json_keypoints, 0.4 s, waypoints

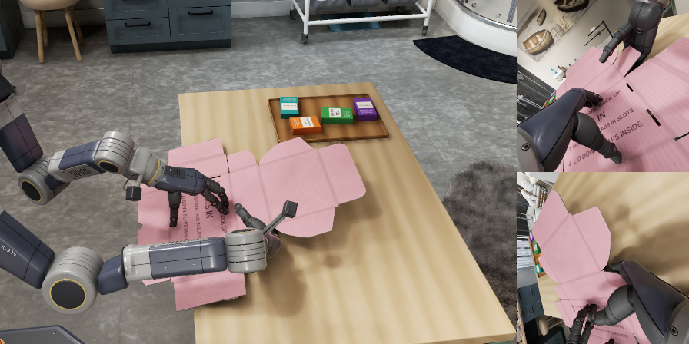R 652 -107 925, -20 97 -16, 60 -1 -80, 70, tips 15 5 125, 21 90 125, 4 90 125, -12 90 122, -27 91 109. L 545 -29 881, 24 -1 -97, -97 0 -24, 96, tips 15 13 123, 21 -106 124, 4 -105 126, -13 -107 122, -28 -104 102. Base. Camera 524 -1054 1783, 12 79 -61, 99 -14 1
{"right": {"points": [676.5, -223.3, 944.3, 625.1, -107.1, 960.8, 679.5, -107.7, 889.0], "thumb": [15.3, 4.9, 124.7], "index": [20.9, 90.4, 125.2], "middle": [4.0, 89.5, 125.2], "ring": [-12.4, 89.6, 121.7], "little": [-26.9, 90.9, 108.6]}, "left": {"points": [516.0, -28.0, 997.7, 488.5, -28.8, 867.3, 601.1, -29.0, 895.1], "thumb": [15.1, 12.7, 122.8], "index": [21.1, -106.0, 124.1], "middle": [3.8, -105.2, 125.8], "ring": [-12.5, -106.9, 121.5], "little": [-28.1, -104.4, 102.2]}, "base": [0.0, 0.0, 0.000]}

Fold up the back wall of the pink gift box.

{"right": {"points": [672.4, -223.0, 949.4, 618.8, -108.8, 953.8, 672.8, -108.1, 896.9], "thumb": [15.4, 4.6, 124.7], "index": [21.0, 88.2, 125.3], "middle": [4.0, 89.6, 125.3], "ring": [-12.4, 89.4, 121.7], "little": [-27.2, 90.8, 109.0]}, "left": {"points": [545.5, -26.6, 986.6, 490.6, -26.7, 865.2, 606.5, -27.1, 868.1], "thumb": [15.1, 9.8, 123.8], "index": [21.1, -105.7, 124.2], "middle": [3.8, -106.3, 125.8]}}
